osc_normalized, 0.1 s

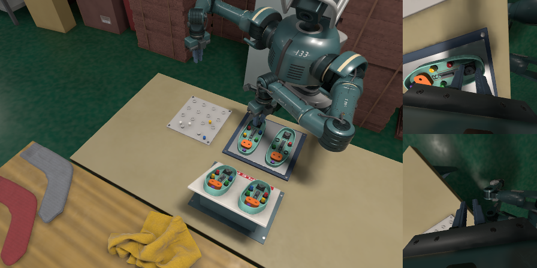R 320 -338 117, -1 0 -100, -100 -2 1, 15. L 307 76 39, 0 1 -100, -100 9 0, 25. Base. Camera 948 561 897, -37 -52 -77, -81 59 -1

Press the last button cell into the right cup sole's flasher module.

[0.000, 0.000, 0.000, 0.000, 0.000, 0.000, 0.73, 0.000, 0.000, 0.021, 0.000, 0.000, 0.000, 0.39, 0.000, 0.000, 0.000]
